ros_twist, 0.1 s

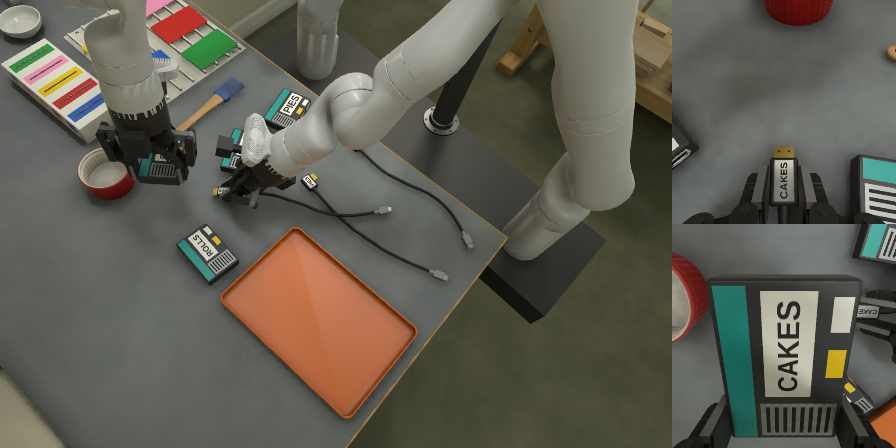R 578 -160 133, 12 12 -99, -70 71 0, 64. L 482 -112 32, 45 -46 -76, -71 -70 0, 19. Camera 700 289 785, -37 -26 -89, -71 70 9

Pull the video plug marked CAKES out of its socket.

right_twist: {linear: {x: 0.000, y: 0.000, z: 0.000}, angular: {x: 0.00, y: 0.00, z: 0.00}}
right_gripper: {position: 0.055}
left_twist: {linear: {x: -0.001, y: -0.002, z: -0.004}, angular: {x: 0.00, y: 0.00, z: 0.00}}
left_gripper: {position: 0.000}
